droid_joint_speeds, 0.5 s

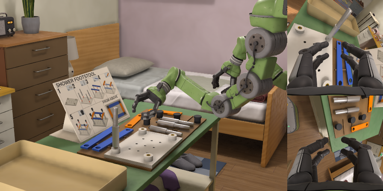R joints -17 -34 73 91 132 133 136, 468 -77 204, 40 13 -91, 89 18 42, 32, tips 18 -24 147, 18 24 146, -18 24 146, -18 -24 146. L joints -3 11 24 72 -19 -124 -117, 548 392 167, 3 87 -49, 83 26 50, 34, tips 19 25 147, 18 -24 147, -18 -25 147, -18 25 146. Torso joints 746. Base. Camera -691 1517 741, 70 -65 -29, -68 -73 1

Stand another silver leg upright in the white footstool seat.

[0.00, 0.00, 0.00, 0.00, 0.00, 0.00, 0.00, 0.74, 0.000, 0.000, 0.000, 0.000, 0.000, 0.000, 0.000, 0.000, 0.000, 0.000, 0.000, 0.000, -0.03, 0.05, 0.10, -0.02, 0.64, -0.35, 0.77, 0.74, 0.000, 0.000, 0.000, 0.000, 0.000, 0.000, 0.000, 0.000, 0.000, 0.000, 0.000, 0.000, 0.000, 0.000, 0.000, 0.000]
